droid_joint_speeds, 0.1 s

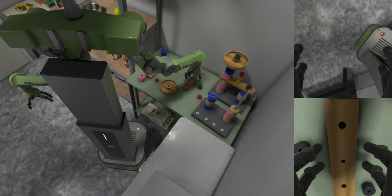R joints 49 27 11 43 151 97 44, 406 -579 789, 0 0 -100, 55 84 0, 68, tips 18 -42 147, 18 42 147, -18 42 147, -18 -42 147. L joints 102 -31 54 80 133 131 151, 12 508 890, 0 0 -100, 51 -86 0, 126, tips 18 74 147, 18 -74 147, -18 -74 147, -18 74 147. Torso joints 802. Base. Camera -546 -357 1942, 53 9 -84, 12 -99 -3

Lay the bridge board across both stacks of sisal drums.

[0.00, 0.25, -0.29, -0.29, 0.18, -0.43, 0.18, 0.46, 0.000, 0.000, 0.000, 0.000, 0.000, 0.000, 0.000, 0.000, 0.000, 0.000, 0.000, 0.000, 0.00, 0.00, 0.00, 0.00, 0.00, 0.00, 0.00, 0.00, 0.000, 0.000, 0.000, 0.000, 0.000, 0.000, 0.000, 0.000, 0.000, 0.000, 0.000, 0.000, 0.000, 0.000, 0.000, 0.00]
